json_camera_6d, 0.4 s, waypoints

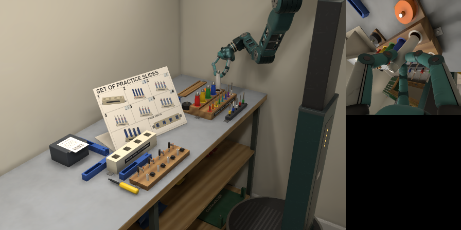R 262 -225 2121, -34 94 1, 94 34 -10, 21, tips 0 -22 152, 12 7 148, -18 11 153. Base. Camera 922, -2 -89 -46
{"arm": {"position": [0.262, -0.225, 2.121], "rotation": [0.097, 0.020, 0.995, 0.936, 0.339, -0.098], "gripper": 0.021, "thumb": [0.000, -0.022, 0.152], "index": [0.012, 0.007, 0.148], "middle": [-0.018, 0.011, 0.153]}, "base": [0.000, 0.000, 0.000]}

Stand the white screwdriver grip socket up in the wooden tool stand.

{"arm": {"position": [0.263, -0.217, 2.126], "rotation": [0.098, 0.029, 0.995, 0.936, 0.336, -0.102], "gripper": 0.008, "thumb": [0.000, -0.016, 0.150], "index": [0.014, 0.008, 0.150], "middle": [-0.012, 0.004, 0.149]}, "base": [0.000, 0.000, 0.000]}
